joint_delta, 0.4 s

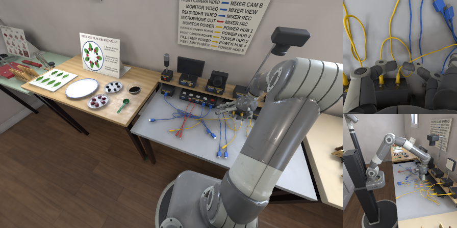R joints 8 32 -7 96 -11 73 -125, 584 -102 56, -12 11 -99, 9 99 10, 12, tips 0 -19 158, 30 124 157, 0 17 160, -30 124 157. Torso joints 658. Base. Head 16 52. Camera 12 177 700, 59 17 -79, 28 -96 0

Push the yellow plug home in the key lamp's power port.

R500498500504499501500499t500499500i500500500m500500500r500500500 B500500500 E500500
